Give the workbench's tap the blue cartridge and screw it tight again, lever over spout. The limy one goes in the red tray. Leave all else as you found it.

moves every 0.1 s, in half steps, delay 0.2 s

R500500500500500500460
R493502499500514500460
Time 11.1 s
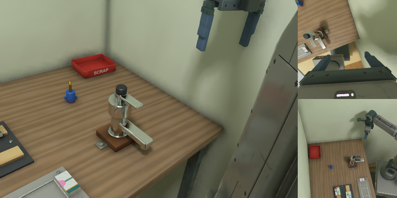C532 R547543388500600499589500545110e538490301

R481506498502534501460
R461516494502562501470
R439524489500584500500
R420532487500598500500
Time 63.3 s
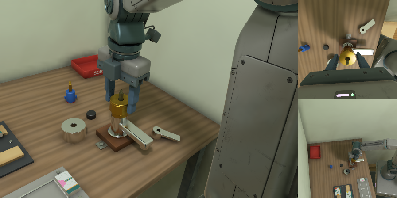C532 R495583380500600500566500425057e532491307

R500500500499612502500
R500500500499610502500
R500500500500606500500
R500500500500580500500
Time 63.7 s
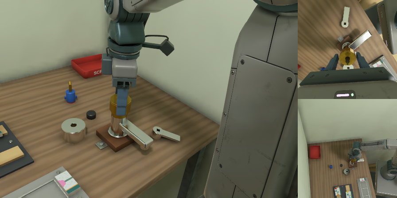C532 R495583380500600500494500400057e532491307

R500500500500548500460
R500500500500516500460
R500500500500490500460
R500500500500446500490
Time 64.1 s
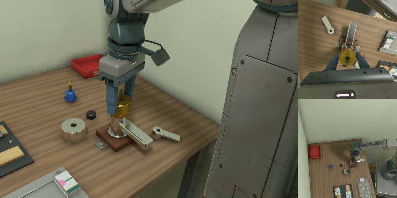C532 R495583380500600500448500415048e532491307

R500500500501410498490
R500498500501390498490
R502498501501386498500
R502498501503384500500
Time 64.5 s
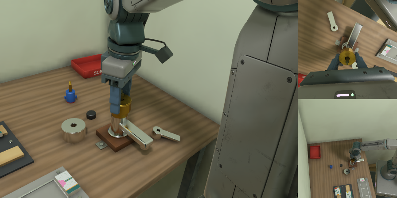C532 R495583380500600500488500401048e532491307

R502498501503384500500
R502498501503386500500
R500498503503386500500
R500498503503386500500
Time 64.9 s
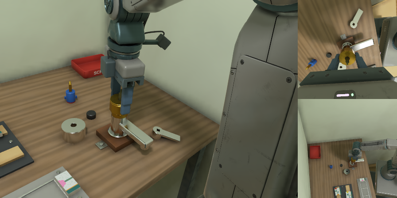C532 R495583380500600499563499422048e532491307

R500498503503386500500
R500498503503386500500
R500498503503384500500
R500498503503384500500
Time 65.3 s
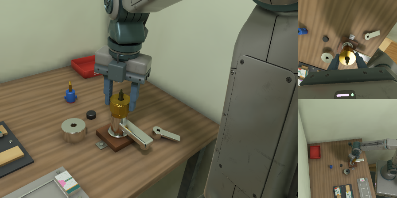C532 R495583380500600499600500491048e531491307

R499498502502386501500
R499498502502386501500
R499500502502386501500
R499500502502384501500
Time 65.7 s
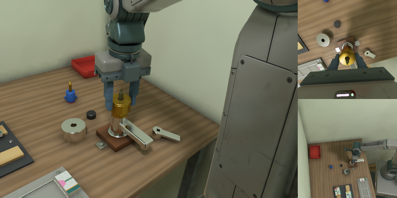C532 R495583380501600499576500565048e532491307

R499500502502384501500
R499500502502386501500
R499500502502386501500
R499500502502386501500
